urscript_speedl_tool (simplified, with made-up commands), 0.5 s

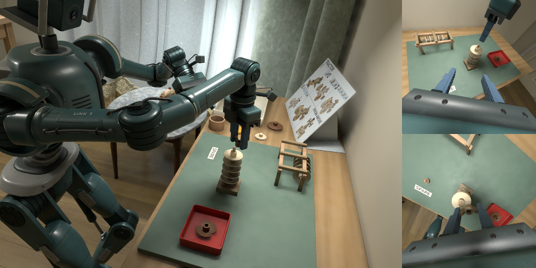R 143 468 753, 6 100 2, 48 -2 -87, 37. L 44 453 921, 53 59 -61, -75 -1 -66, 60. Base. Camera 1527, 4 51 86, 100 -7 0

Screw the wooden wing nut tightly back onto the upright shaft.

right: speedl(in_tool([0.005, -0.038, 0.029, 0.01, -0.12, -0.06]), a=5)
right: rq_move(192)
left: speedl(in_tool([0.000, 0.000, 0.000, 0.00, 0.00, 0.00]), a=5)
left: rq_move(117)
set_base([0.000, 0.000, 0.000])
